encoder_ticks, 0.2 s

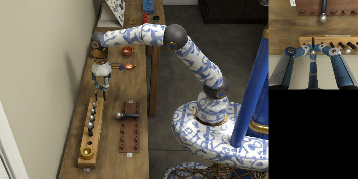R joints -29 34 -34 82 19 71 -81, 568 58 166, -1 -1 -100, 27 96 -1, 5, tips 0 -11 146, 9 5 145, -9 5 146. Torso joints 535. Base. Camera 149 1090 1060, 19 -75 -63, -97 -26 1
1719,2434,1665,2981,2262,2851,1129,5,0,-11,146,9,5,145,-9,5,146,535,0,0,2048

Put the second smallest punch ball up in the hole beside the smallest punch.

1744,2490,1677,2888,2280,2879,1139,0,0,-7,144,3,2,142,-3,2,142,535,0,0,2048
